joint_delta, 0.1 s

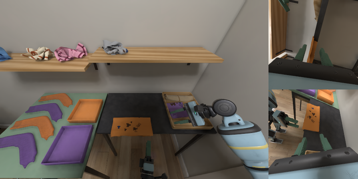R joints 36 36 -4 114 82 -89 -87, 446 -224 149, 16 73 -67, 85 24 47, 45. L joints 27 -1 -76 70 -102 -70 21, 363 -86 -13, 98 -14 14, 14 0 -99, 46. Torso joints 438. Base. Head 0 42. Camera 180 0 596, 74 0 -67, 0 -100 0

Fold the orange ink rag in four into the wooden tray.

L506495503490502503504500 B500500500
